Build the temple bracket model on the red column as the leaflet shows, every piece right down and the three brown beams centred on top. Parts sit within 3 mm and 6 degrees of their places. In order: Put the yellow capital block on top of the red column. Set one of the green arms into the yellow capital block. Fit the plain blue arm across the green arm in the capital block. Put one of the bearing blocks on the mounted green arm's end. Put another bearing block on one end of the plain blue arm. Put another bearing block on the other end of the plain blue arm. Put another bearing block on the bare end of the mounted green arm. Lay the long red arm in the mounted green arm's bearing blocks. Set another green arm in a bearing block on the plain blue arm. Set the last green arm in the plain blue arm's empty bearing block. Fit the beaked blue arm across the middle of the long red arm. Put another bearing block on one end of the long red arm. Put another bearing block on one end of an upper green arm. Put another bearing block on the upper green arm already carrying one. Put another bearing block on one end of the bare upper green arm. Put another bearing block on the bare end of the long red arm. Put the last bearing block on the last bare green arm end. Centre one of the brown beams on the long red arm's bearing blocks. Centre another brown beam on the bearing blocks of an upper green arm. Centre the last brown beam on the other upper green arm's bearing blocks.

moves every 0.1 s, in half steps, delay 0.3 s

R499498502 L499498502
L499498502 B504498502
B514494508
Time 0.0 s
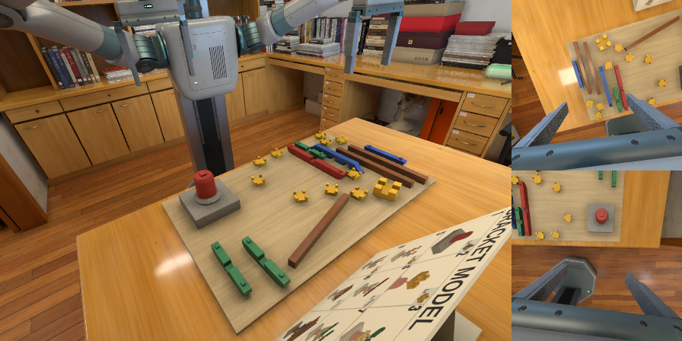C535 R436540415500600500412500452128e353488409 L572545431500600500412500452128e577491515

B526490516
B537485523
B544482526
R498500499 B547482528
B544483526
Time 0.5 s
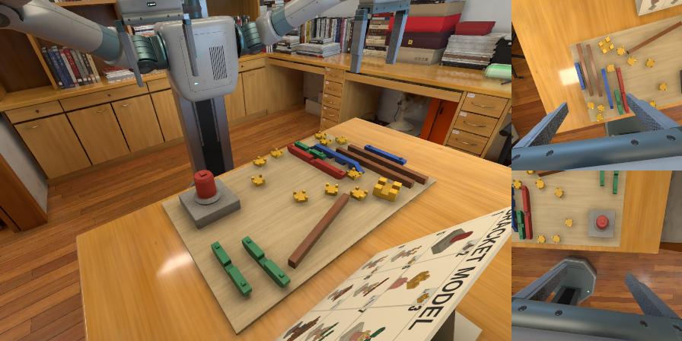C535 R445540403500600500415500447128e360489395 L580545426500600500415500447128e579491510

B537486523
B526490516
B513495508
hold
hold
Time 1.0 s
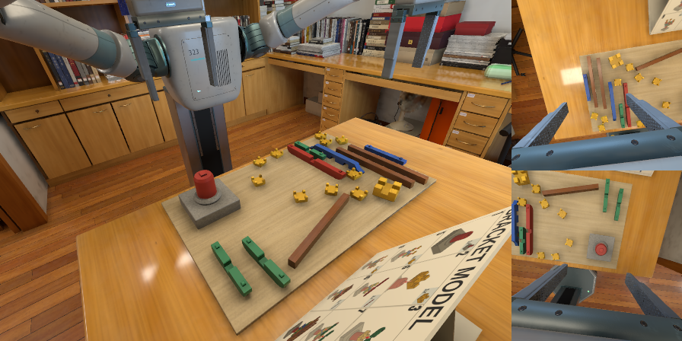C535 R459540383500600501420500441128e377488368 L592545417500600501420500440128e585490502

hold
hold
hold
hold
hold
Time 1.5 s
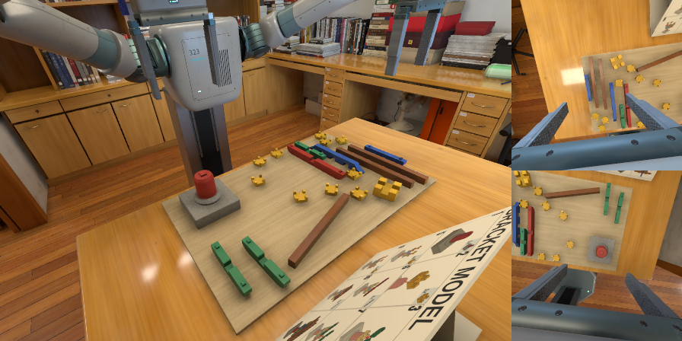C535 R459539384500600500420500441128e378488367 L592545418500600500420500440128e585491502

hold
hold
hold
R501490498 L498488499500502500500
R502482492 L495482495500504500500
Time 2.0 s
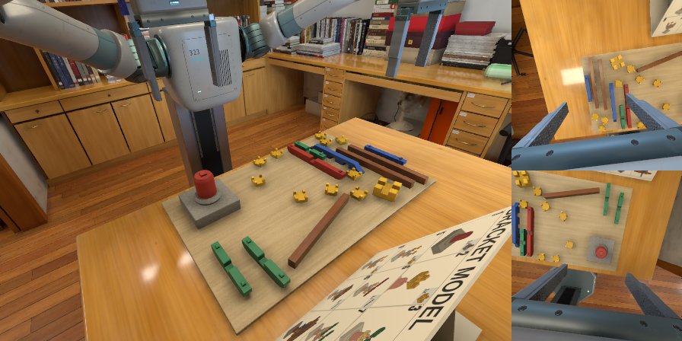C535 R459540384500600500420500441128e377488367 L592545418500600500420500440128e585491502

R510486474 L491494479500512500500
R516504451 L486518463500522500500
R528528423 L483542449500534500500
R533548405500500500492e526534480 L482558445500542500495
R537560398e531536480 L482564447498546499500
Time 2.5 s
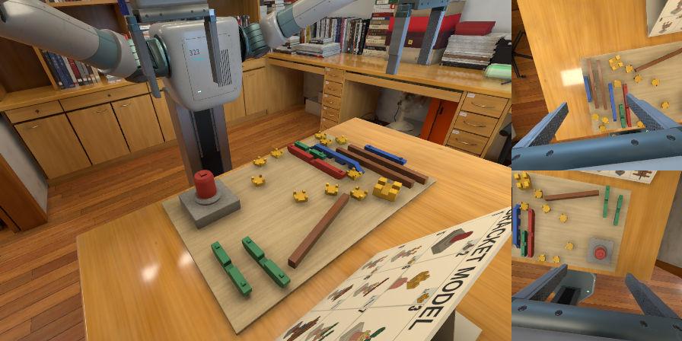C535 R461538378500600500420500440128e379489366 L591545413500600501415500448128e584491498

R537566400498502499473 L483566451498546499483
R536570402 L483568456498546499500
R534574404496500499470 L483570456500546500482
R533580405 L485572456498548499500e489542451
R533582407498500499473 L485572456498548499484e486540453
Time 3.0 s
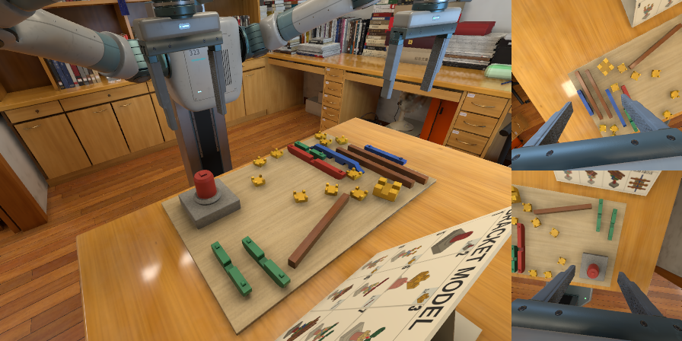C535 R470552356500600501419500441079e385497362 L587560402500600501402500480093e583499487

R534584410 L486574461498546499500
R533586412498502499493 L488574461498546499495
R532592418e551548488 L489576464498546499500
R529596421e548548491 L489578466498546499500
R528598425 L488578470498546499500
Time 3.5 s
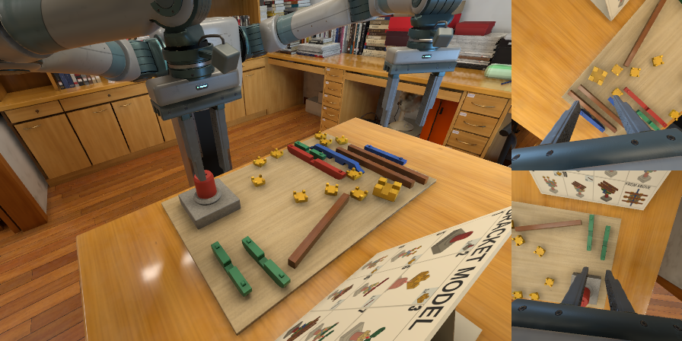C535 R477571335499600502419500441031e395508358 L585577392500600500401500517068e581508478

R525604432 L489580474500546500500
R523608442 L492580477500546500500
R517610453 L493582481498542499500e486548469
R513598468497500497500 L494578486498534499500e488544478
R507580483 L496570493499524498500
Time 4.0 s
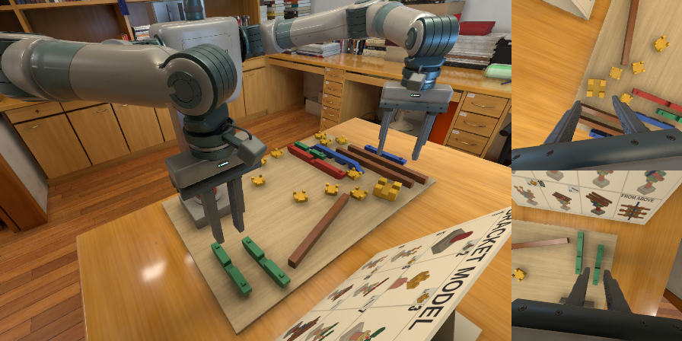C535 R483594320499600502419500441031e406519356 L583595385499600501413499550068e578520471

R504552495 L497552497
R502532501 L498534499
L499516502
hold
hold
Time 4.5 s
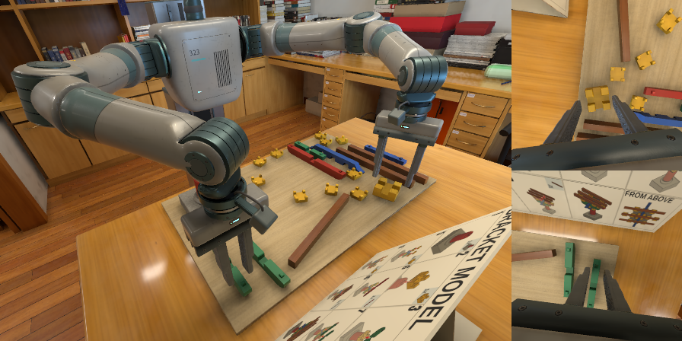C535 R484609316500600501419500441031e409529356 L582608383500600500421500561068e577527468

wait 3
R499496504 L499496504
hold
hold
R501496504
hold
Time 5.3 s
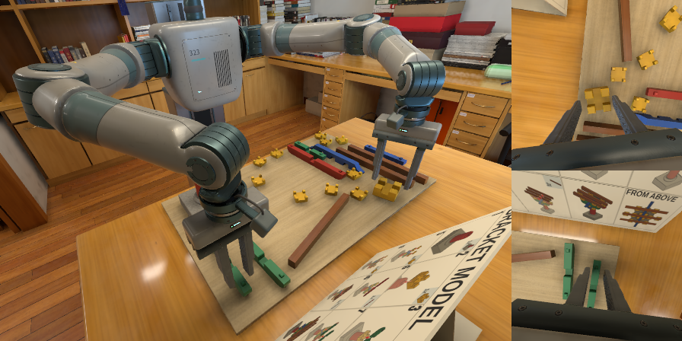C535 R484609317500600500419500441031e409529356 L582608383500600500421500561068e577527468

hold
L497516503500502500500
L495536505
L495552505
L497554503
L499540504
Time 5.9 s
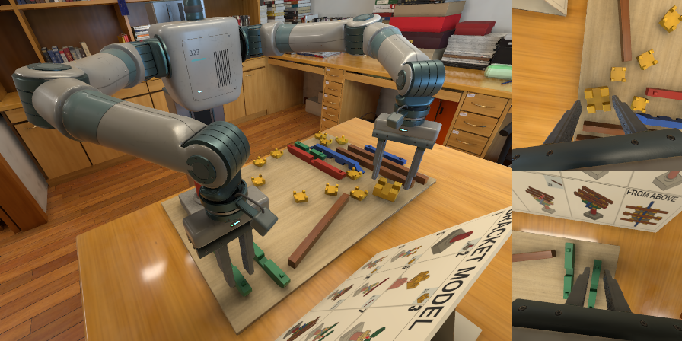C535 R485609317500600500419500441031e409529356 L582611383500600500421500562068e577529468

L499524504
hold
hold
L499498502
L499498502499500502482
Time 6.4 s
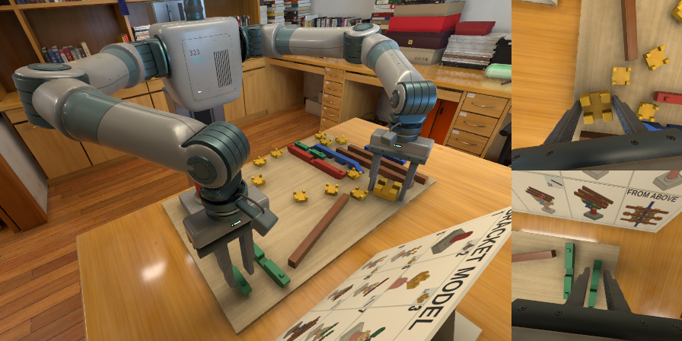C535 R485609317500600500419500441031e409529356 L581619384500600500422500562068e577534467

hold
hold
hold
L499488502
L498472501498500499493
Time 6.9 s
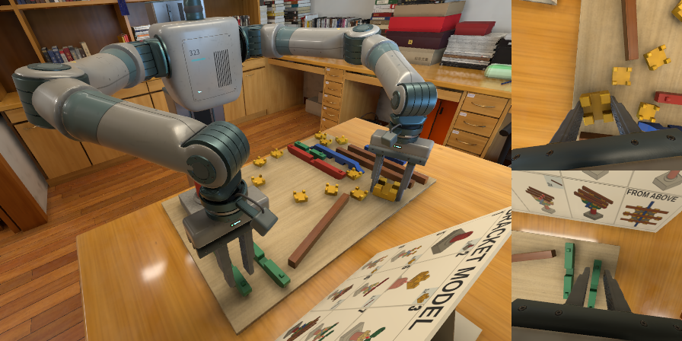C535 R485609317500600500419500441031e409529356 L581619384500600500422499562056e577534468

L483446501498500499504e497466495
L458424503500502500500e495452496
L427414500500504500500
L402418499500508500500
L386428499500508500500
L377440501502510501500
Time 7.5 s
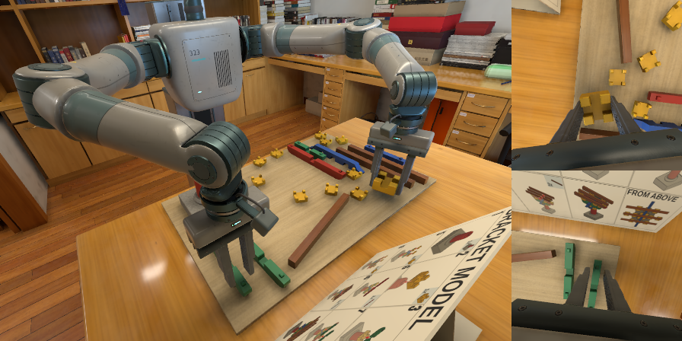C535 R485609317500600500419500441031e409529356 L577610383500600500422500562056e578526468

R499498502 L371448499502510501500e466468465
L370454498502510501500e461468462
L368458498501508502500e457468461
L367464500499508502500
L368466498499510502500
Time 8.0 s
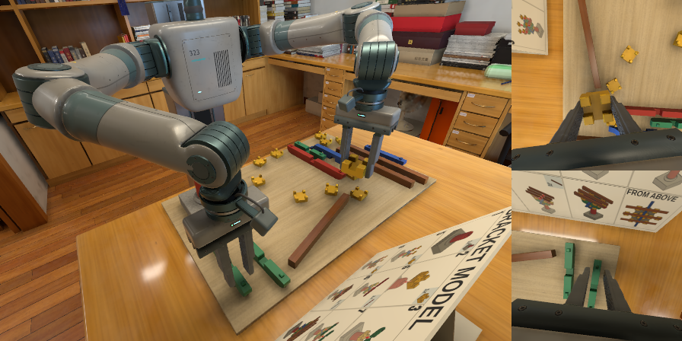C535 R485609317500600500419500441031e409529356 L549595382501600500427501568056e573517464

L365470499500510500500
L365470499500510500500
L365474499500510500500e433482450
L365476499499510502500e429480451
L365478499499508502500
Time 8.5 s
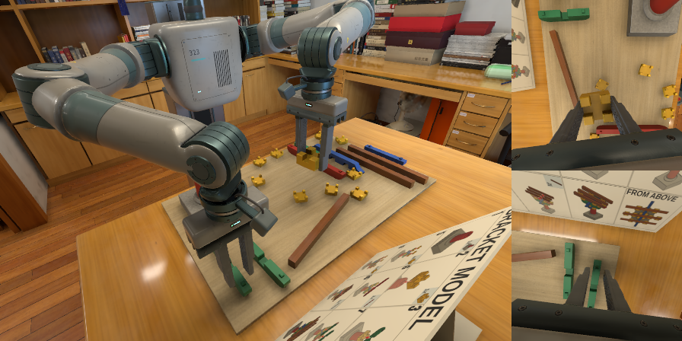C535 R485609317500600500419500441031e409529356 L519588381501600500432501573056e562511454

L365480499499508502500
L363484499499510502500
L363488499499510502500
L363490499500510500500e403498454
L370496498500508500500e402498458
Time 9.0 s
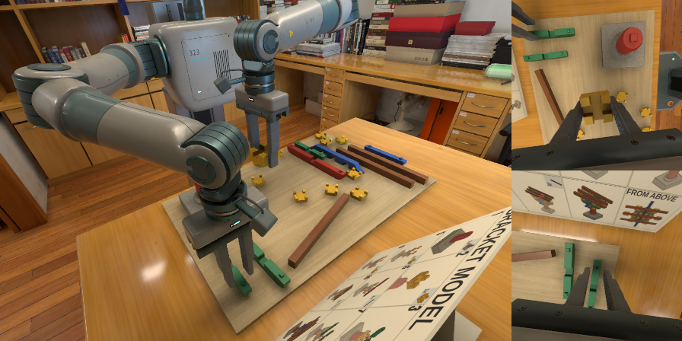C535 R484609317500600500419501441031e409529356 L489583380500600500437500578056e545507444

L380502499500508500500e407502463
L404510500
L437520501
L468524501
L489520503
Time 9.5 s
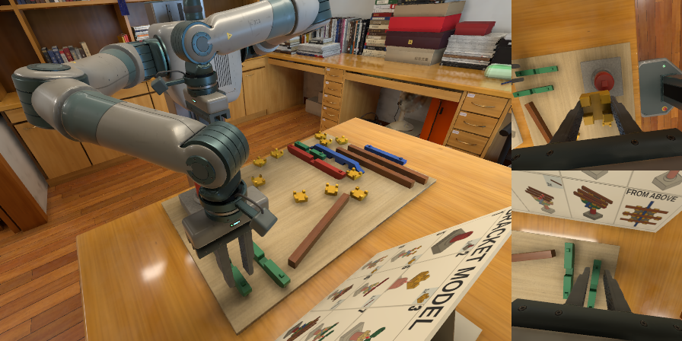C535 R484609317500600500419501441031e409529356 L462583378501600500442500581056e525507434

L499512504
hold
L501500502
hold
hold
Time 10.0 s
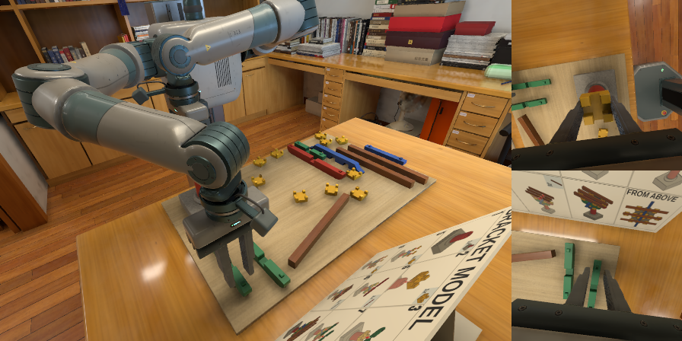C535 R485609317500600500419500441031e409529356 L458588378500600500442500582056e522510433

R498514506 L501502502500502500500
R500530508 L501506502
R500546508 L499510502
R501546504 L499510502
R501534502 L499510502
R499518502 L501508502
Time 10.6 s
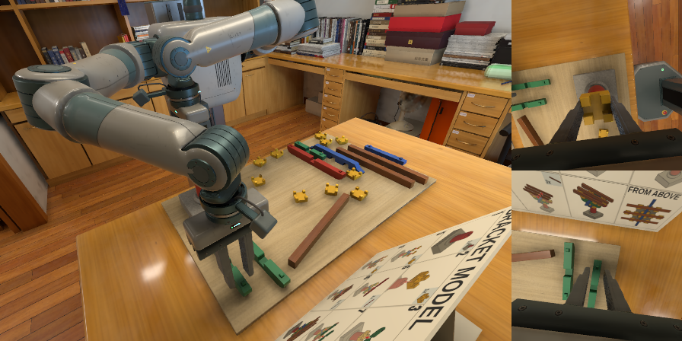C535 R484614317500600500419500441031e409531356 L458589378500600500443500582056e522511433

R499506504
L501506502
hold
hold
hold
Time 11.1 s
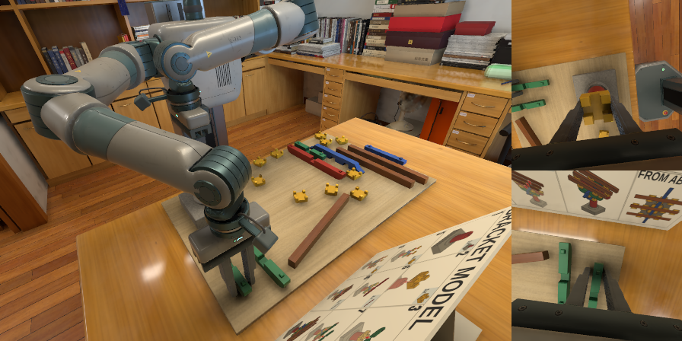C535 R484618317500600500419500441031e410534356 L458590378500600500443500582056e522512432

hold
hold
R501496502499500502479 L499498502498500499510
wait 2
R499498502
R499488502 L499488504
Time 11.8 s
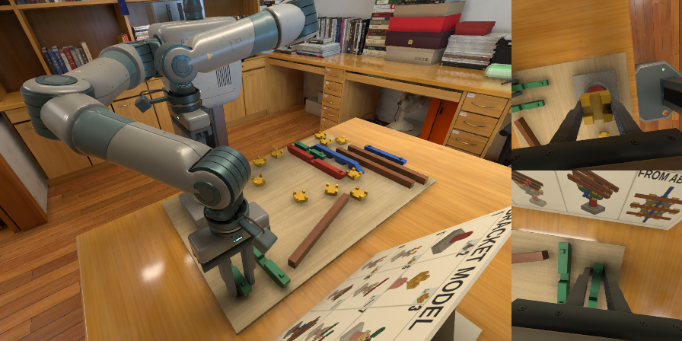C535 R485619317500600500419500441017e410534356 L458591378500600500443500582066e522512432

R499472502 L501470504
R499444504 L505446504
R497414510 L515426506500502500500e509462513
R494392521 L538418513500508500500e529458521
R488380534500502500500 L572426525500514500500e562462532
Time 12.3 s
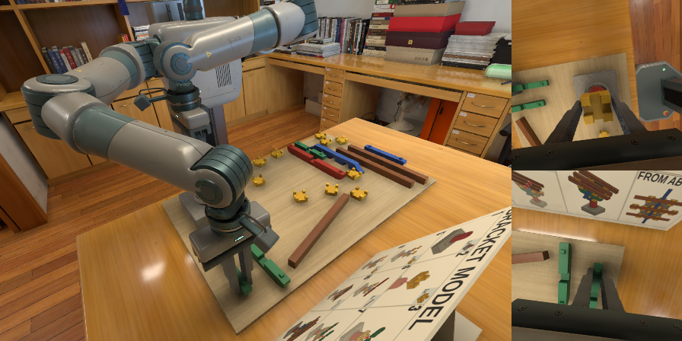C535 R485616317500600500419500441017e410532356 L458588378500600500443500582066e522510433

R483384553 L603444533500522500500e588474542
R476392570e455438506 L623462537500530500500e605488548
R470404585 L630476539502536501500e608500553
R462416597 L632486540502540501500e607510555
R459432607 L632494540500540500500e604518559
